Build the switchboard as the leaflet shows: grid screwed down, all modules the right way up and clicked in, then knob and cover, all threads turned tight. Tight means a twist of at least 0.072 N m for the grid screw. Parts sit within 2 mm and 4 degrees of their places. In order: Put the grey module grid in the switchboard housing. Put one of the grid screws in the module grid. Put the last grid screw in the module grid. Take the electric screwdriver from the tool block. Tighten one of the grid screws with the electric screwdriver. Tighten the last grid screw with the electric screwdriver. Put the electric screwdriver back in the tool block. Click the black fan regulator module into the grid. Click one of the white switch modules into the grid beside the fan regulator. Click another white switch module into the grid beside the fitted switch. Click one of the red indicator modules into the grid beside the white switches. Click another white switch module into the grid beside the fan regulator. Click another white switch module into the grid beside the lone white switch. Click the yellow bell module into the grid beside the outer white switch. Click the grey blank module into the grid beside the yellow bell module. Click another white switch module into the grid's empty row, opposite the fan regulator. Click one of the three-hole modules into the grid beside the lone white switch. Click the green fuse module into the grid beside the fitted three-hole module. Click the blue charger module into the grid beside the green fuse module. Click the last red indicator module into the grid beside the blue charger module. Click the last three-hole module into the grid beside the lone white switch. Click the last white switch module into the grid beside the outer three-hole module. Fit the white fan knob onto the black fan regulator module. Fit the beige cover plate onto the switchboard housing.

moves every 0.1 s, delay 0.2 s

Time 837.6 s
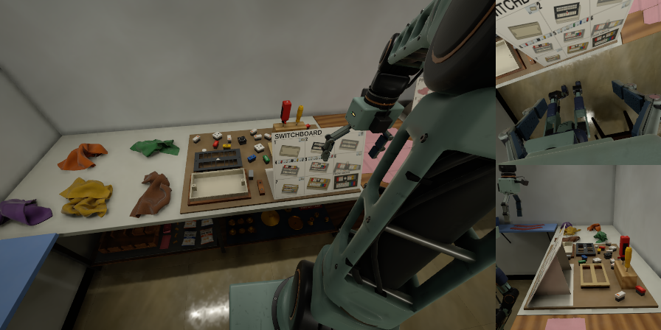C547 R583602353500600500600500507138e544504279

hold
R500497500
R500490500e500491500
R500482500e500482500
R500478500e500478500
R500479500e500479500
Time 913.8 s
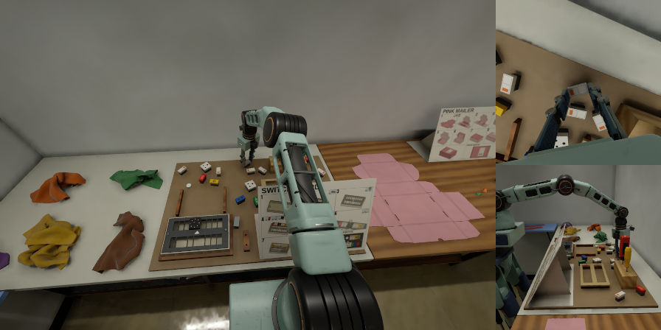C547 R505683431494600507577500563043e529575350

R464489464498527500500
R458491457497532499500
R456492457497534499500
R457493457498534500500
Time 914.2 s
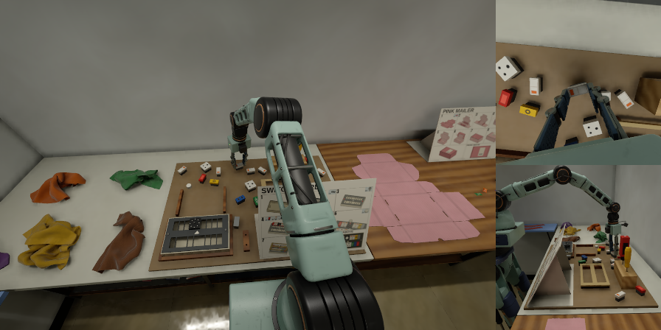C547 R495678421496600507591501541043e522562346

R457493456498534500500
R458493456499534499500
R459493455499535499500
R464493451499535499500
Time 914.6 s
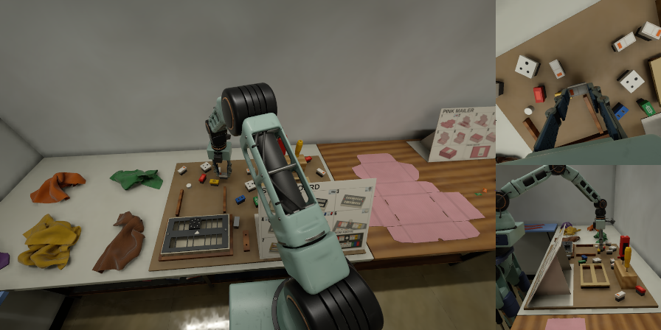C547 R476675402499600505600502490043e506550336

R469493447499534499500
R473493446499533499500
R474493446500534499500
R474494444500534499500
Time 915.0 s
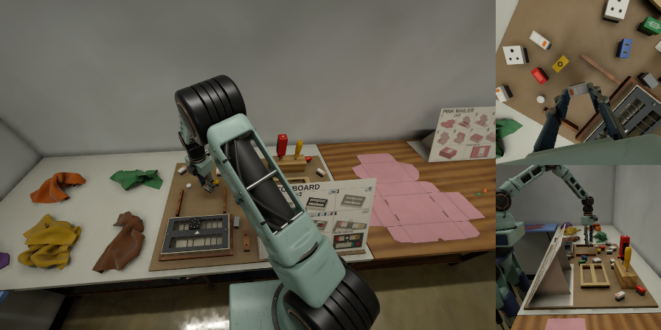C547 R459672378503600503578500437043e491543321

R473494444500534498500
R474495446500534498500
R477497450501531498500
R483503463501523499500
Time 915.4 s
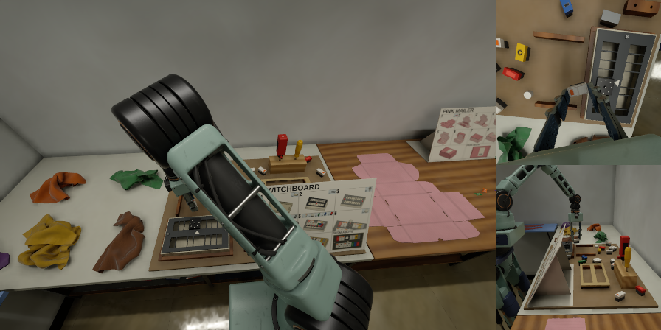C547 R447669354506600502536499407043e480537304

R489509477500514499500
R495509490
R498506498500502500500
hold
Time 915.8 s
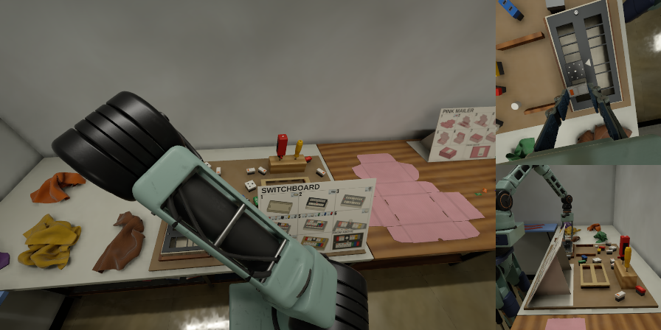C547 R441670340509600501508500400043e473537291

hold
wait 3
R502500500
R503502500
R504503500
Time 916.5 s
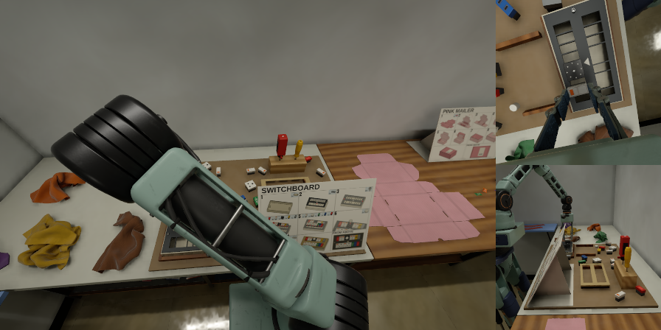C547 R440672339509600501506500400043e472538291

R505503499
R505503499500499500500
R503504500
R500505501
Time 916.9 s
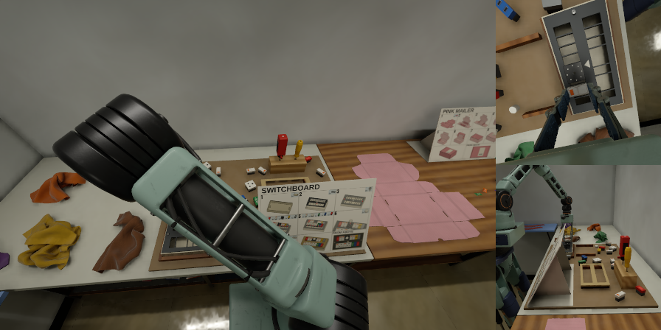C547 R442673339509600501506500400043e472537291

R499506500
R500506500
R500506500
R500507500
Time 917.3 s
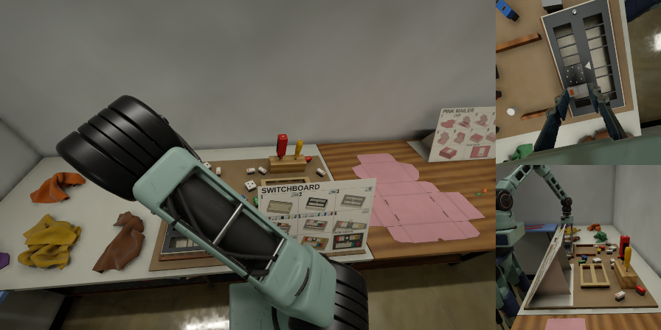C547 R443675339509600501507500400043e472538292

R500508500
R500508500
R500507500
R500509500
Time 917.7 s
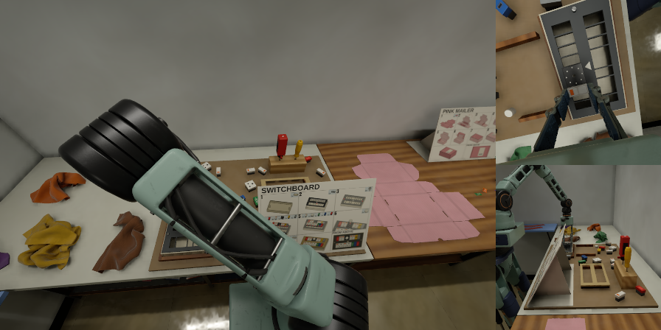C547 R443677339509600501507500400043e471540293

R500511500
R499500501
R500497500
hold
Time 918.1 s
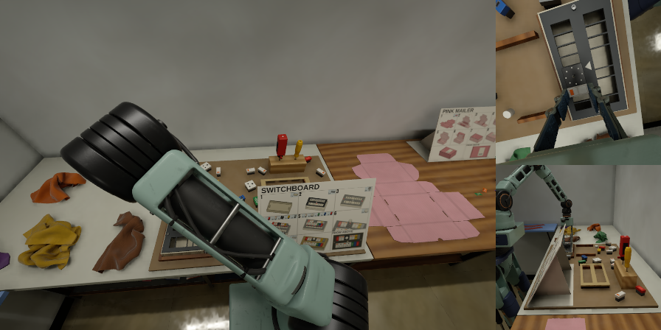C547 R442678339509600501507500400043e470541294

R500498500
hold
hold
R500500500
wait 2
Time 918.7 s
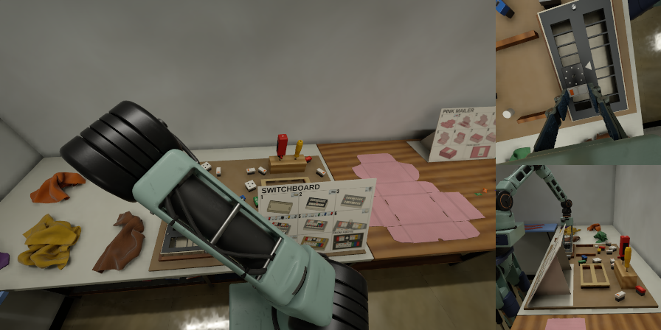C547 R443678339509600501507500400043e471540293

hold
R500499500500500500510
hold
hold
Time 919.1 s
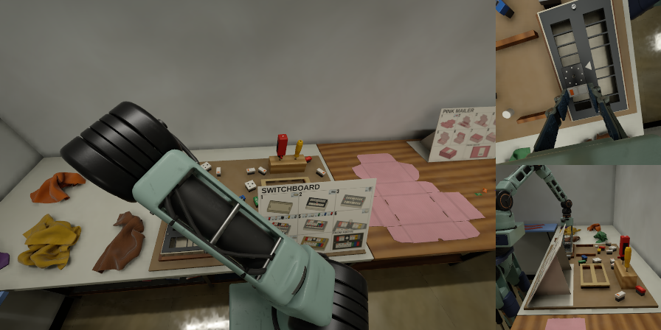C547 R443678339509600501507500400043e470540293

hold
hold
R501498500
R501494500
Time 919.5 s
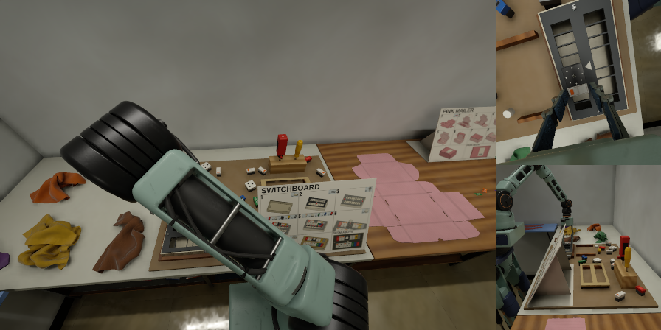C547 R442678339509600501507500400053e470540293

R502487505
R503482511500500501505
R508484527
R514490542500500501500
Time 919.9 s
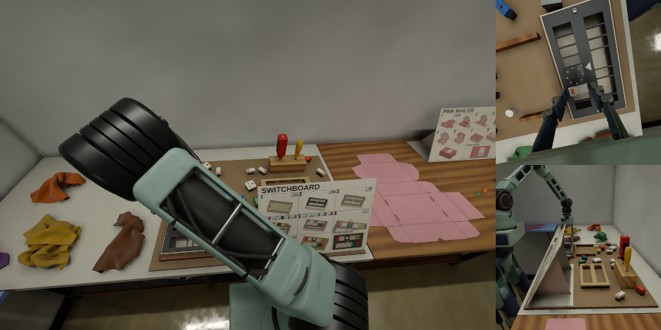C547 R443675340509600501507500400053e472538293

R518495553499500501500
R519497556499500502500
R519497557500500502500
R518497557500500502500
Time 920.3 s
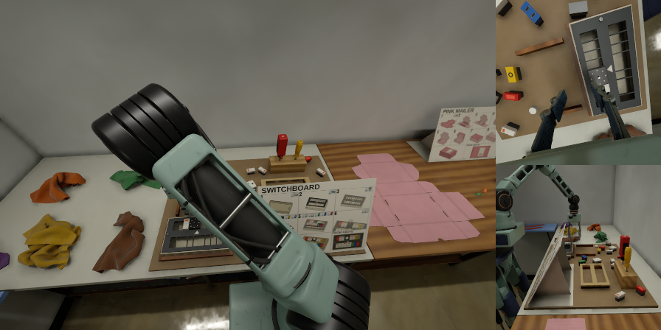C547 R447670353507600501507500400058e477539302

R518498558500500502500
R518498558501500502500
R519497558501500502500
R519497557501500502500
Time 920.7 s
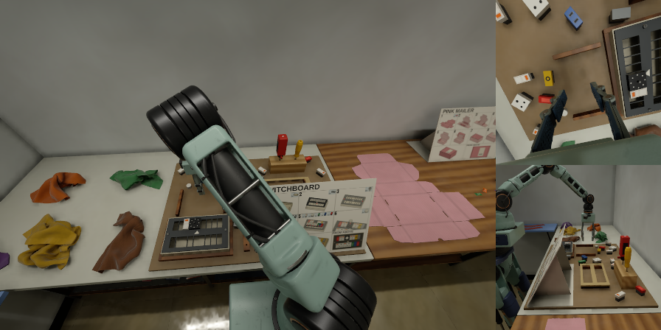C547 R457669382504600499507499400058e483546317

R518499555501500502500
R516502550500500502500
R512508538
R507514523501500501500
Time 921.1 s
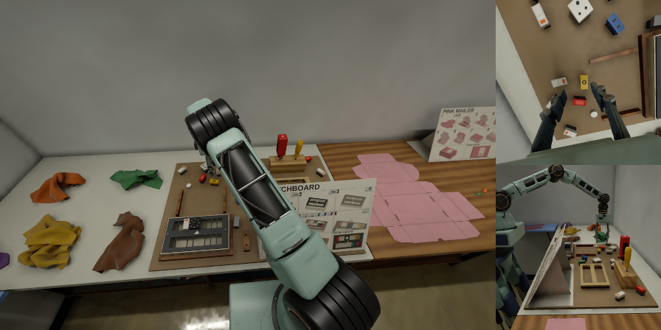C547 R465668407501600499507499400058e490560332

R501511510
R499506503
hold
hold
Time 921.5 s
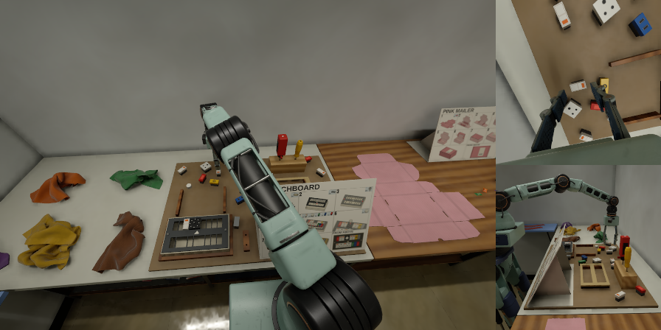C547 R469672418500600499507499400058e495573340

hold
hold
hold
R500502500
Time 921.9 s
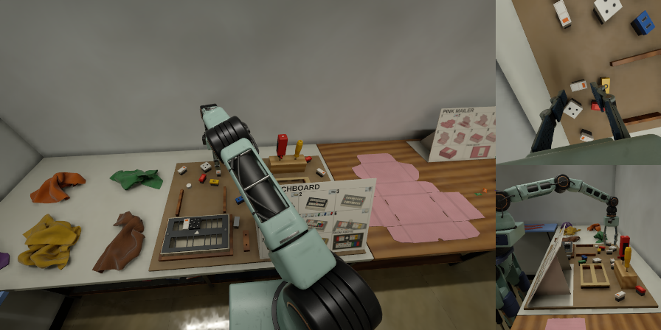C547 R469673418500600499506499400058e495573339

R500506500
R500514501
R499521501
R500523500
R500520500
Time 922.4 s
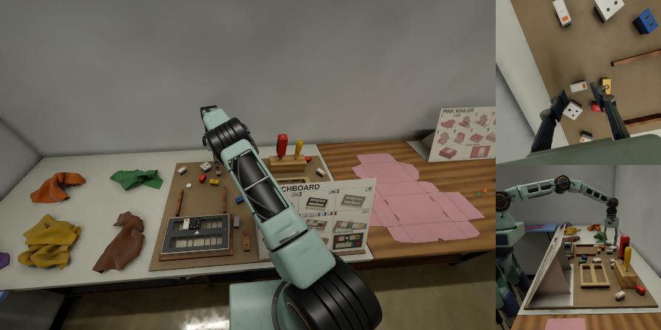C547 R469676418500600500506500400058e495575340

R500513500
R500507500
hold
hold
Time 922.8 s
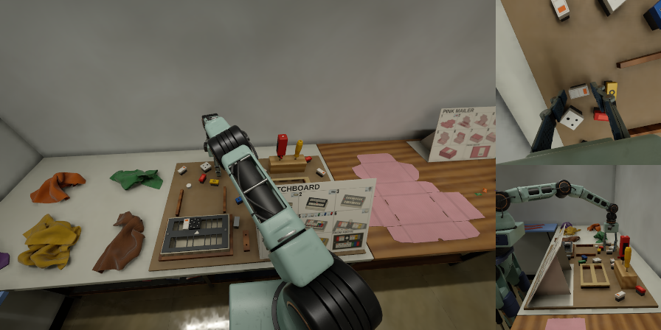C547 R469684418500600499506499400058e495581341

R499500501501500500500
R500500500501500500476
R500500500
hold
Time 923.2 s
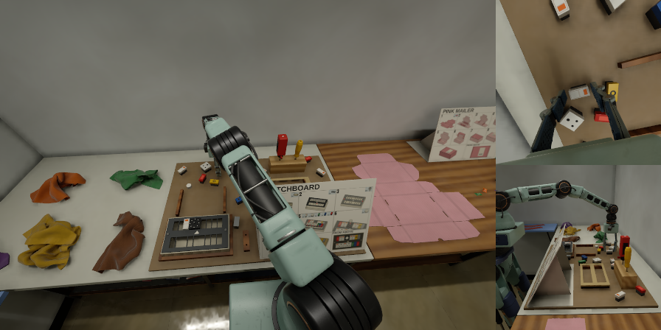C547 R469685418500600500506500400058e494581341

hold
hold
hold
hold
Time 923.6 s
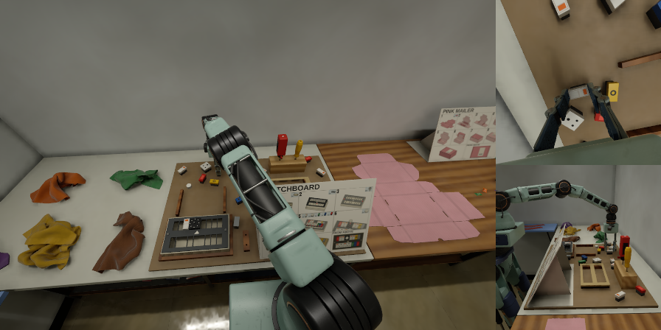C547 R469685418500600500506500400044e494581341

hold
R500498500
R500495499
R499485498500498500500
R498477494500494500500
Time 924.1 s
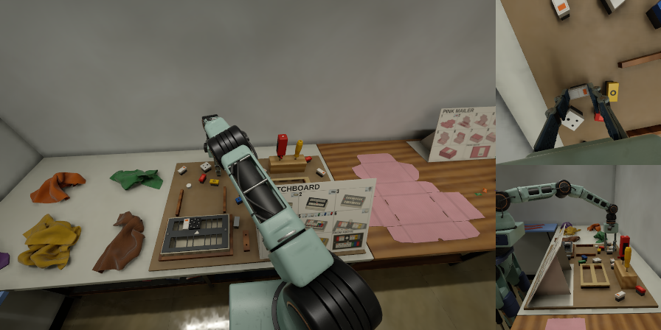C547 R469685418500600500506500400043e494580341

R494478485500483500500
R490484475500472500500
R487490468499464500500
R486494465499461499500
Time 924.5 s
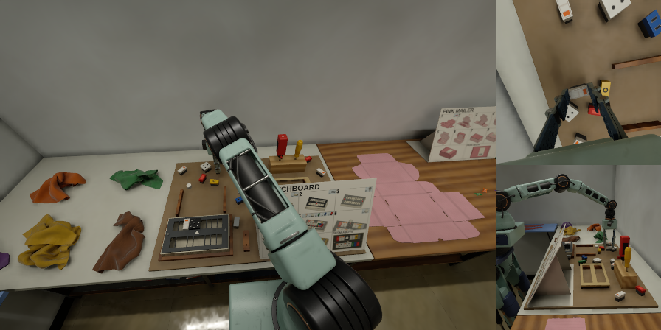C547 R468678416500600501514501401043e493571338

R486496464500460499500
R486495463500459500500
R486495463499458500500
R486495464499459499500
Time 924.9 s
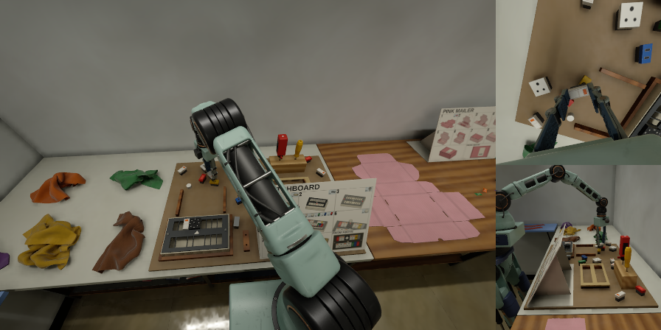C547 R461673400500600501570501428043e492556331

R485496464499459499500
R486495465499460500500
R486495464499459500500
R486495464500459500500
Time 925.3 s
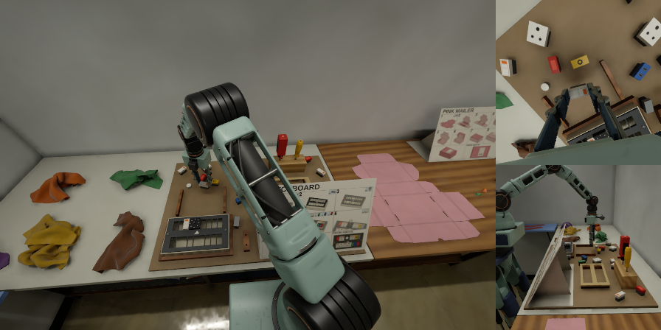C547 R455671384500600501599500483043e492546325

R486496464500459499500
R486496464499459499500
R485495464499459500500
R486495465499460500500
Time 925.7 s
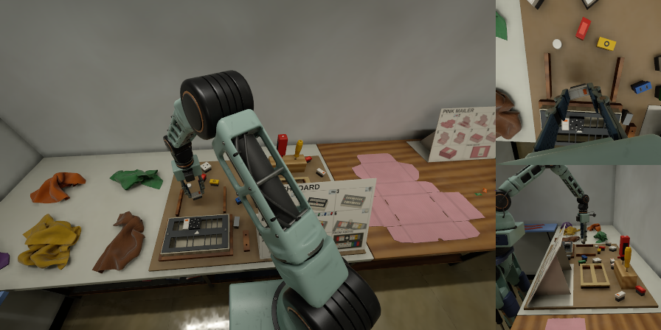C547 R448669369500600501589500545043e493539320

R486495464500460499500
R486497465500460499500
R486498466499461500500
R488502470499466500500
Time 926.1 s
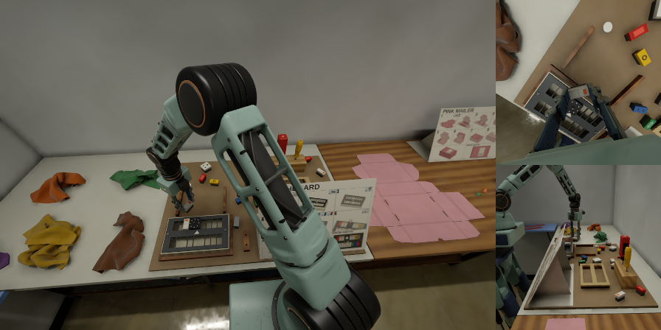C547 R442667353500600501546500589043e494535317

R492509480499477500500
R496515489499488500500
R498513496
R500507499500499500500
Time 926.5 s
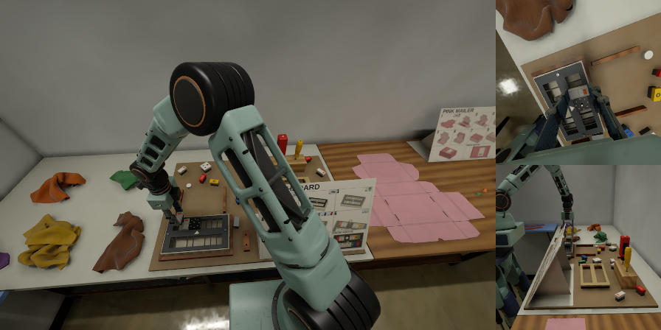C547 R437668340500600500498500600043e493535315

R500503500
hold
hold
hold
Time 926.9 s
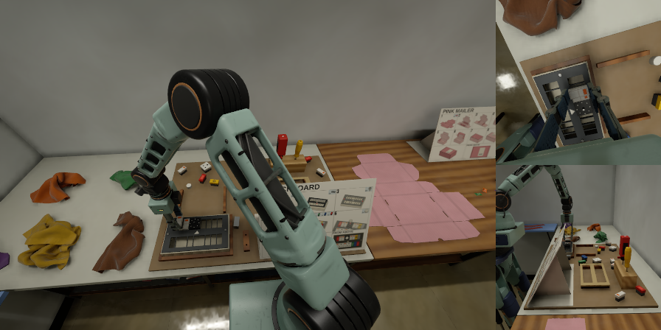C547 R436672339500600500494500600043e492537316

hold
R500501500
R500503499
R500505499
R500505499
R500505500
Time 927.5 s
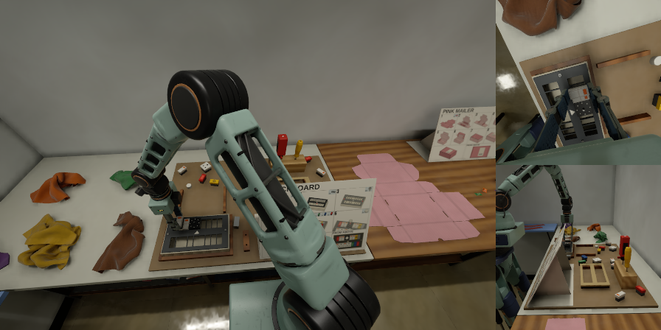C547 R436672339500600500494500600043e491537316

R500506500
R499507500
R499507500
R499508500
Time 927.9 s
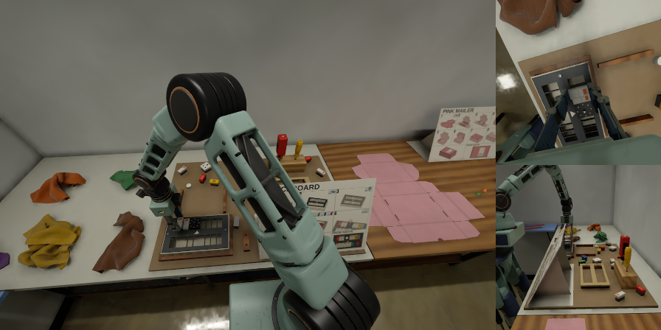C547 R436675339500600500494500600043e490538317

R499507501
R499507501
R499509501
R499511501
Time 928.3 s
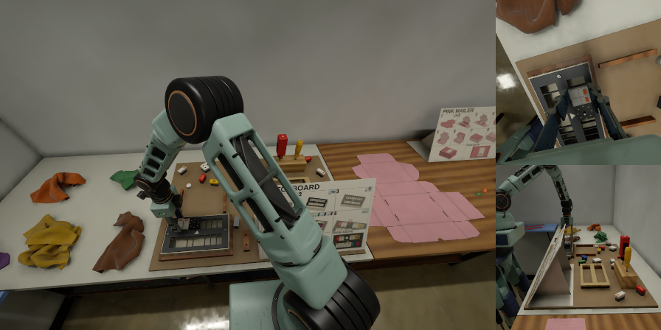C547 R436677339500600500494500600043e489540318

R499500501
hold
hold
hold
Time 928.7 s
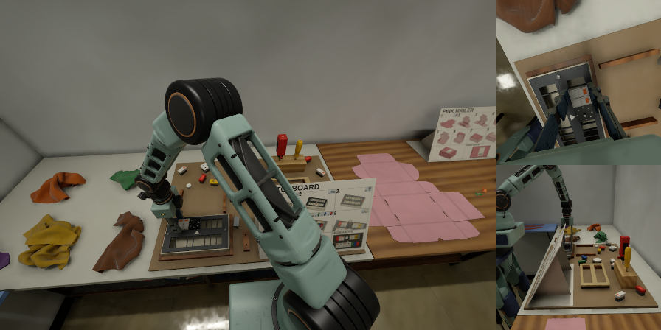C547 R436678338500600499494501600043e489540318

hold
hold
R500500500
hold
hold
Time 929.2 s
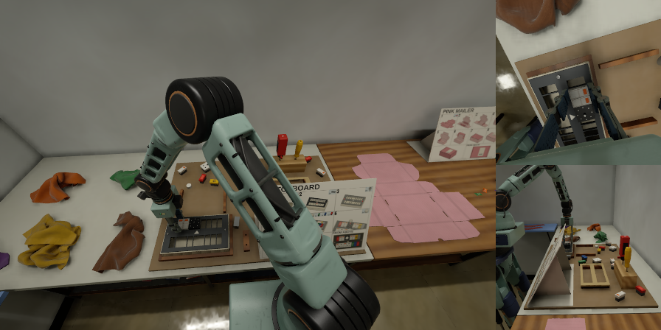C547 R436677338500600499494501600043e489540318

hold
hold
R500499500500500500510
hold
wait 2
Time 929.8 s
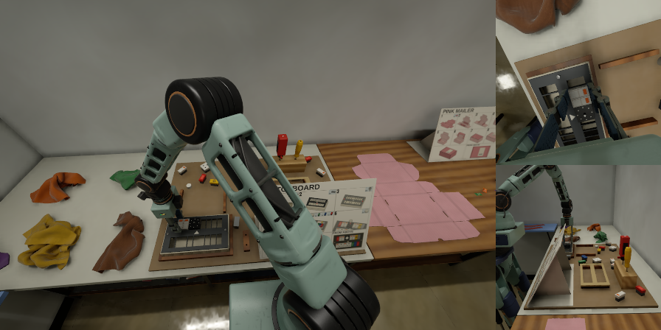C547 R436678339500600500494500600046e489540318

R500499500
R500496500
R500491503
R501485508
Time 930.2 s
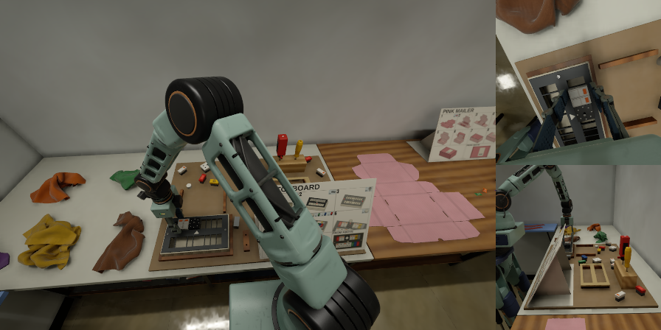C547 R436677339500600500494500600053e489540317

R503484521501502500505
R506488538500504500500
R507493551500506500500
R507496556500507500500
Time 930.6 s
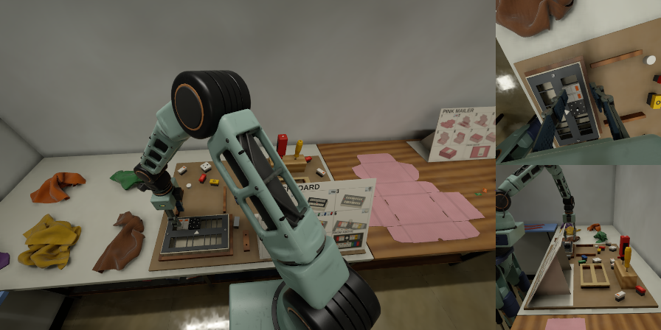C547 R437671346500600501496499600057e492538318

R507496558500506500500
R508497559500506500500
R508497559501507501500
R507497558501507501500
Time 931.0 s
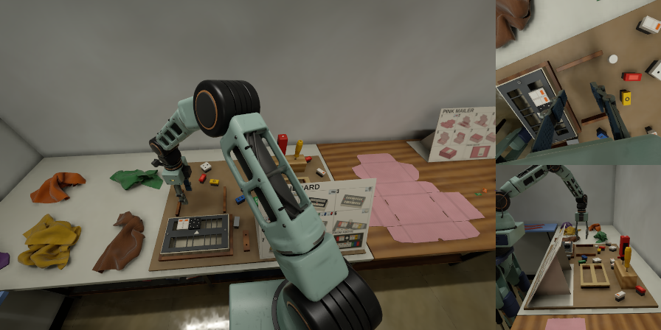C547 R440669370500600500505500600058e496545327

R507498557501506500500
R507500555501506500500
R505504544501505500500
R503511528
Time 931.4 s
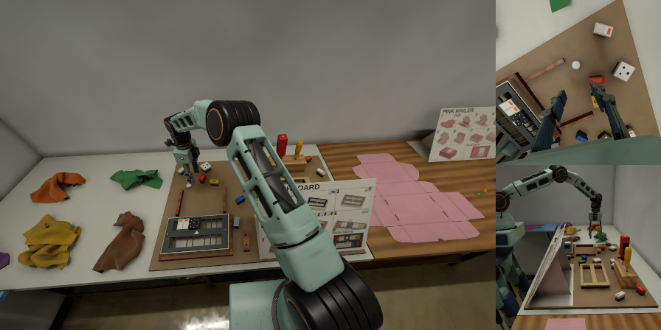C547 R444668393500600499514501599058e498558336

R500513513501501500500
R499508505
R499503501
hold
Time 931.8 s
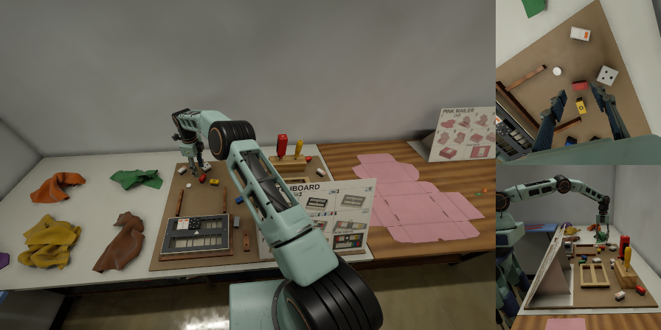C547 R446672406500600499519501598058e496573340

hold
hold
hold
hold
R500502501500501501500
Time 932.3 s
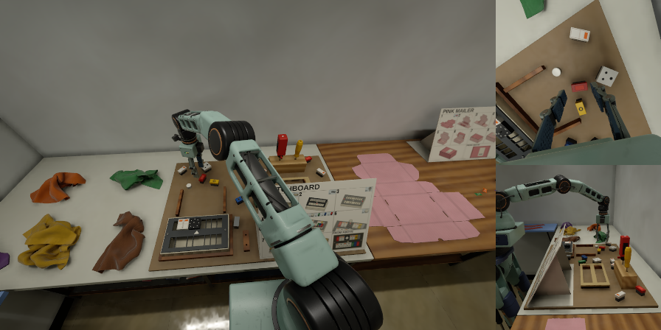C547 R446673406500600500519500598058e496573340

R501506501500503501500
R502514501500506500500
R502521501500508500500
R501523500500506500500
R501520500500503500500
